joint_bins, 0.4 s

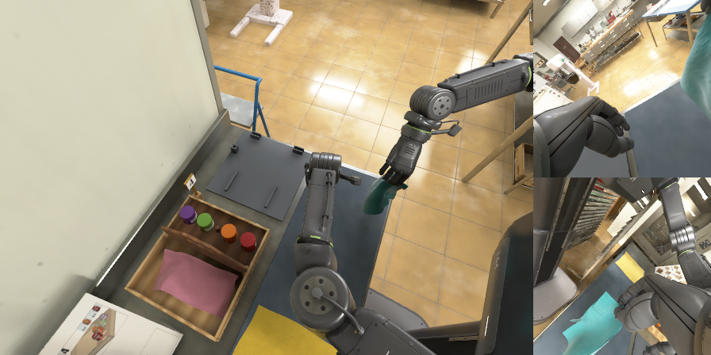R joints 60 90 -73 134 112 -57 -63, 312 -242 235, 6 1 -100, -9 100 0, 0, tips 14 39 101, 17 50 105, 3 46 104, -11 43 102, -23 45 92. L joints 69 -6 -88 66 73 -49 -1, 476 -218 153, -6 -1 -100, -29 96 1, 12, tips 12 -27 105, 18 -51 106, 3 -51 106, -11 -52 102, -23 -53 92. Torso joints 890. Base. Camera 391 239 857, 29 -44 -85, -86 -51 -3

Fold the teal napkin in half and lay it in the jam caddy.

138 93 135 116 133 99 171 0 128 128 128 128 128 128 128 128 128 128 128 128 128 128 128 126 152 135 137 157 120 97 71 128 132 128 128 124 128 128 124 128 128 125 128 128 124 128 128 128 128 128
